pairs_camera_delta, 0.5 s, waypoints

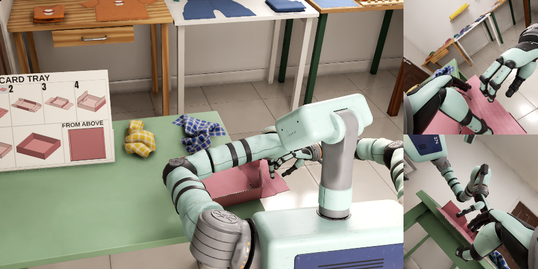R 257 116 1534, -73 67 13, -58 -51 -64, 43, tips 13 12 104, 18 67 105, 4 68 105. L 204 102 1513, 13 78 61, 35 55 -76, 81, tips 12 10 103, 17 -86 105, 4 -90 106. Base. Camera 972, 3 -82 -57

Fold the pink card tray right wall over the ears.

R: position x=-12 y=+4 z=-4 rotation rx=+0.0 ry=+0.1 rz=+0.7 grip=-13 thumb thumb_x=+0 thumb_y=+7 thumb_z=+0 index index_x=+0 index_y=-7 index_z=+0 middle middle_x=-1 middle_y=-6 middle_z=+1 | L: position x=+0 y=+0 z=+0 rotation rx=+0.0 ry=+0.0 rz=+0.1 thumb thumb_x=+0 thumb_y=+0 thumb_z=+0 index index_x=+0 index_y=-4 index_z=-2 middle middle_x=+0 middle_y=+1 middle_z=+0 | base forward=+0 left=+0 turn_left=+0.0
